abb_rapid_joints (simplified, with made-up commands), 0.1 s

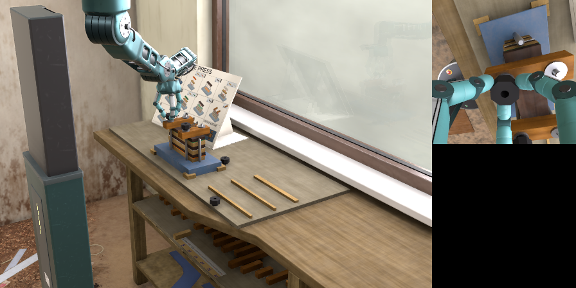R joints -39 50 42 40 -97 86, 454 396 198, 0 0 -100, 72 -69 0, 30, tips 0 -23 151, 21 12 151, -20 11 152. Torso joints 788. Base. Camera -487 -1534 926, 48 80 -37, 86 -51 0
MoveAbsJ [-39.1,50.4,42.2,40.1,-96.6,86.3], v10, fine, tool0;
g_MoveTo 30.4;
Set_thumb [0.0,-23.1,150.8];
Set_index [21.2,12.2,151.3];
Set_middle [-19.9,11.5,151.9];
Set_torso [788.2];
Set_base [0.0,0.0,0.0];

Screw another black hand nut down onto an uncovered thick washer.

MoveAbsJ [-39.4,42.5,58.1,38.2,-87.9,109.6], v800, fine, tool0;
g_MoveTo 15.6;
Set_thumb [0.0,-19.0,148.8];
Set_index [12.1,7.2,147.3];
Set_middle [-9.9,5.5,146.9];
